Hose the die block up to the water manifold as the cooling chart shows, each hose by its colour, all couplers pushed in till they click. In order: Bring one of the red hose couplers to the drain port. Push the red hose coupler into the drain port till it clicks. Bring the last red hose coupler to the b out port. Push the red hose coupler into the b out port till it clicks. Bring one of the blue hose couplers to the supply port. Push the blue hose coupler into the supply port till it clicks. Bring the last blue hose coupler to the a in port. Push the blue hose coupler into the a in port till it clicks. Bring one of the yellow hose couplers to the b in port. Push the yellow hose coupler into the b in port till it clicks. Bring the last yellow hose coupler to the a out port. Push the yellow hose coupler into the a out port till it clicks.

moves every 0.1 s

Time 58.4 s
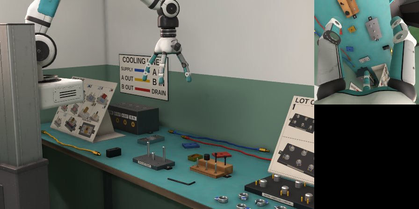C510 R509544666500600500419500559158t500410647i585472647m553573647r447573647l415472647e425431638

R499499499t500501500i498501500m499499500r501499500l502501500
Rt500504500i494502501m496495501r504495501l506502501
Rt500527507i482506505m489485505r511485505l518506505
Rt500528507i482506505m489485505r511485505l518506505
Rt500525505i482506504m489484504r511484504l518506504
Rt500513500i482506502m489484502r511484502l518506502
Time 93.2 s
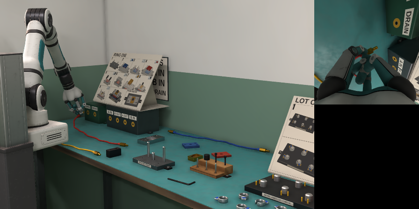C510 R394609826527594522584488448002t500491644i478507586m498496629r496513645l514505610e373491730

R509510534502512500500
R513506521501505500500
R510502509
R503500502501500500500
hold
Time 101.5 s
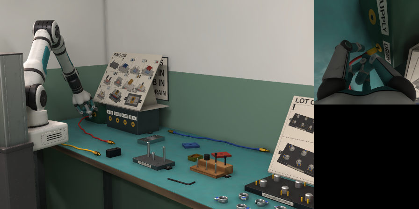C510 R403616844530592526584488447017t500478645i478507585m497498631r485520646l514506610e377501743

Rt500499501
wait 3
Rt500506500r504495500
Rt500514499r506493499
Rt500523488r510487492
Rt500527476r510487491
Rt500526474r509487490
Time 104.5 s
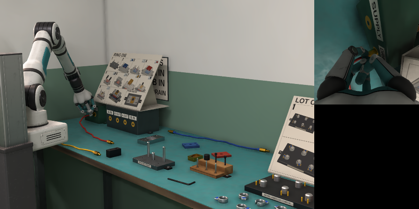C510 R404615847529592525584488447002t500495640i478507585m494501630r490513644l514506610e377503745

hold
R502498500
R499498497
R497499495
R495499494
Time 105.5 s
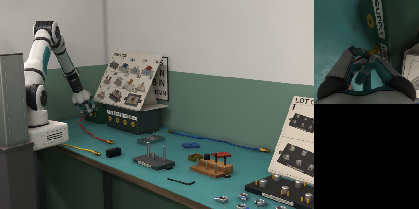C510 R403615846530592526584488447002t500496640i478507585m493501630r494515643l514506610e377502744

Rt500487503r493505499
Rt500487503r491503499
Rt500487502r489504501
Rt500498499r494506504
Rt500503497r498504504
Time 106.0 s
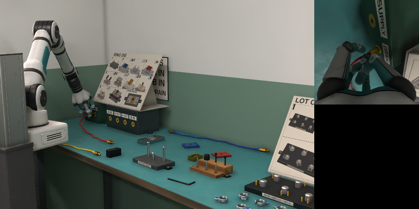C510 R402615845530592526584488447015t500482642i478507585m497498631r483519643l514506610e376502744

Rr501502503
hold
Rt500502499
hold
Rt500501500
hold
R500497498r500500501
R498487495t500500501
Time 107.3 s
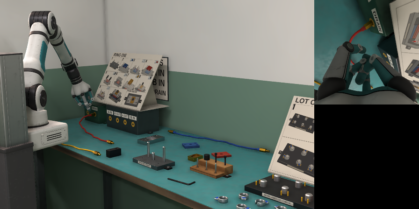C510 R406603828531593517571489430015t500484643i478507585m497498631r484521647l514506610e376492731

R522498444497524505500t500498502
R522499444497525505500
R522499443497525505500t500499501
R523499443498525505500
R523499442498525505500
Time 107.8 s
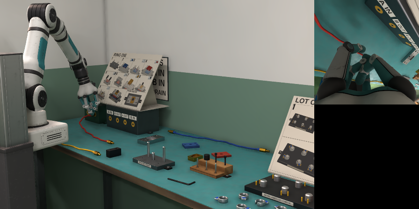C510 R418602798526597500534491406016t500482645i478507585m497498631r484521647l514506610e380485717

R523498443498524505500
R522498443499524505500
R523499443500524505500
R523501443500524505500
R522505444500523505500
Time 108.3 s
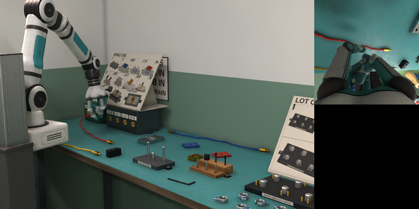C510 R430603767514599491491492401016t500482645i478507585m497498631r484521647l514506610e382480703

R520512447500520504500
R519518453501517503500
R515520464501512502500
R510517474500507501500
R505510486
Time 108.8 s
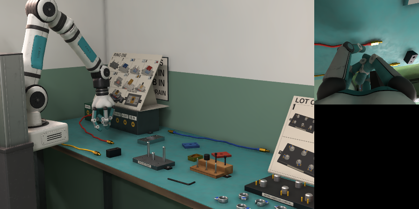C510 R438612748507599490468493406016t500482645i478507585m497498631r484521647l514506610e385479698

R501503495500501500500
hold
R500499499
R501500499
R505506495500501500500
R510513491499503500500
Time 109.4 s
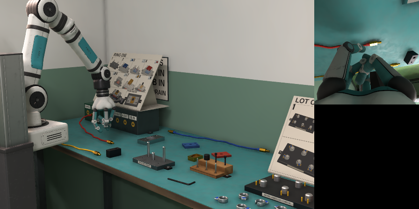C510 R438613747507599490468493406016t500482645i478507585m497498631r484521647l514506610e386480699

R512519489499504499500
R512520489500503499500
R508519492500502500500
R503516495
R501509498
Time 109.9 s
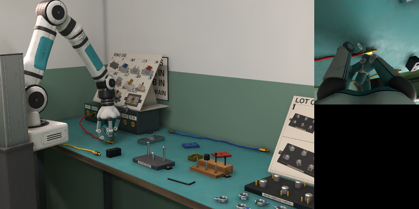C510 R443623743506599488463491408016t500482645i478507585m497498631r484521647l514506610e394483704

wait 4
R499500499
hold
hold
R500500499
hold
hold
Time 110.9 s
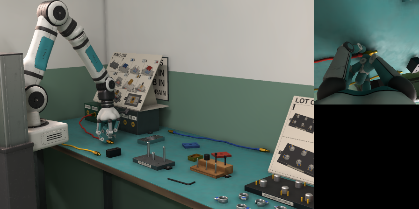C510 R443625743507599488463492408016t500482645i478507585m497498631r484521647l514506610e394483705

Rt500509500r505494500
Rt500510500r507491498
Rt500508500r508490496
Rt500503500r509488494
Rt500504499r509488493
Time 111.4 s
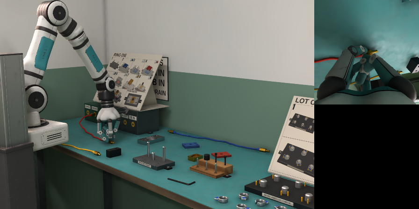C510 R443624743507599488463492408004t500489646i478507585m497498631r491513645l514506610e394483705

Rt500509494r509487491
Rt500512492r509487490
Rr508487490
Rt500513492r507486490
Rt500512492
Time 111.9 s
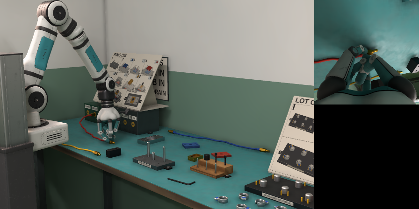C510 R443624743507599488463492408002t500490645i478507585m497498631r494512644l514506610e394483705

Rt500511493
hold
R500497499
R500488499500495500500
R499477500500489499500
R497468504500482499500
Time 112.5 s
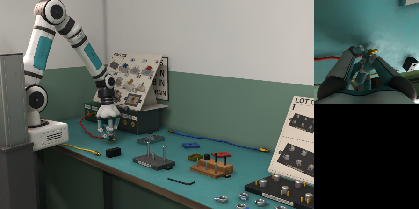C510 R443620743508599489470492405002t500490645i478507585m497498631r494512644l514506610e391481702

R495465510500477498500
R492472520499475497500
R488483528499474495500
R486492534499473495500
R485496536500473494500
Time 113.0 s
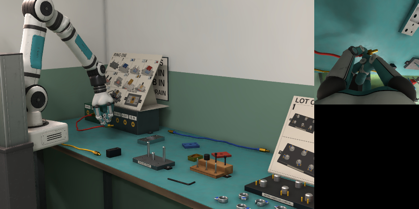C510 R438608755519598494515491402002t500490645i478507585m497498631r494512644l514506610e382479697

R485497536501473494500
R486497537502473494500
R487498540503474495500
R489501544503475495500
R493505545503478496500
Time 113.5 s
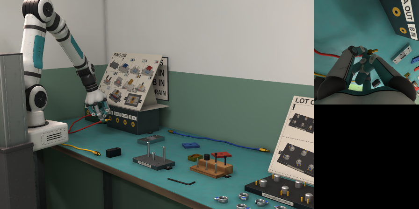C510 R432607774529595507555489417002t500490645i478507585m497498631r494512644l514506610e381480703

R497508546503481497500
R503510544503485497500
R508510540503488498500
R512509530502493499500
R514506518502497500500
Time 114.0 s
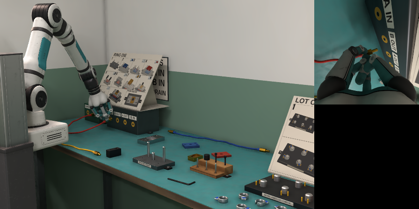C510 R432612799530593519577488437002t500490645i478507585m497498631r494512644l514506610e386485718

R510503507
R504500501
hold
hold
R502501501
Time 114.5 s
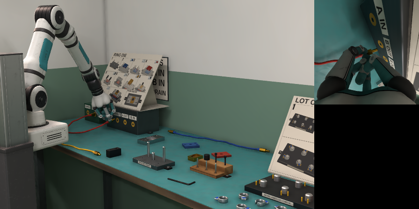C510 R435614802530593521577489438002t500490645i478507585m497498631r494512644l514506610e387487720

R504503504
R505504505
R505503505
R504502503
R503500502
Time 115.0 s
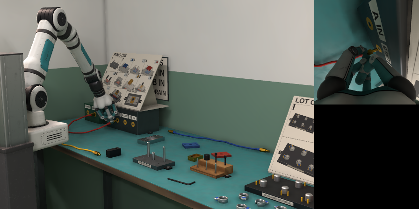C510 R437616805530593520577489438001t500491645i478507585m497498631r494512644l514506610e389489723

R504498502
R504498502
hold
hold
hold
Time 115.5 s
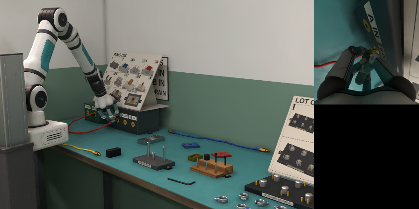C510 R439616806530593521577489438002t500490645i478507585m497498631r494512644l514506610e389489723

R502498498502500498500
R503496497503500496500
R503494497504500495500
R503494499504500496500
R504496500
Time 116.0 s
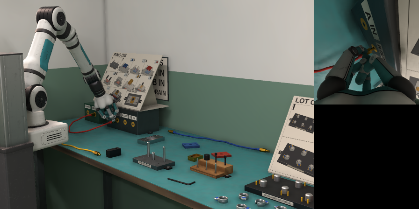C510 R439614806535590525577488437002t500490645i478507585m497498631r493511644l514506610e388488721

R505498502501500499500
R506498503
R506498503
hold
R503499501
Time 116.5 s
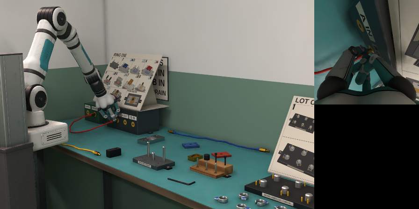C510 R441614807536590526577487437002t500490645i478507585m497498631r492511644l514506610e389488722

hold
hold
Rt500487502r495506500
Rt500486503
Rt500486502
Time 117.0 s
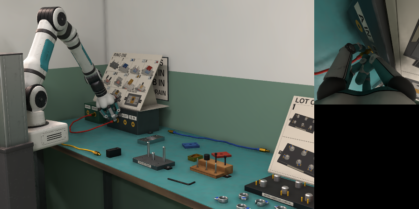C510 R442614807536590526576487437012t500480647i478507585m496498631r489515644l514506610e389488722

Rt500486501r495508501
Rt500494499r496506501
Rt500501497r498504501
Rt500505497r499501501
hold
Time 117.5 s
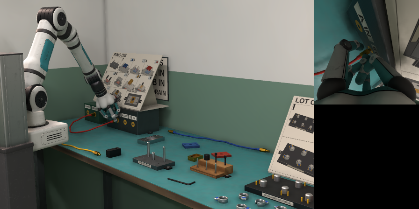C510 R442614807536590526576487437020t500475645i478507585m496498631r485521645l514506610e389488722

Rt500502500
hold
Rt500500501
Rt500499501
R499500499
R496501496499497501500t500499501
R493503493498493501500
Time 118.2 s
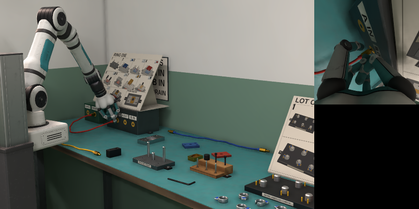C510 R441614807535590526578487438020t500476646i478507585m497498631r485521645l514506610e389488722

R491503491498492502500r501499501
R491503491498493502500t500501500
R495502494t500502499
R498501497499498500500t500502499
R500499499500499500500t500502499
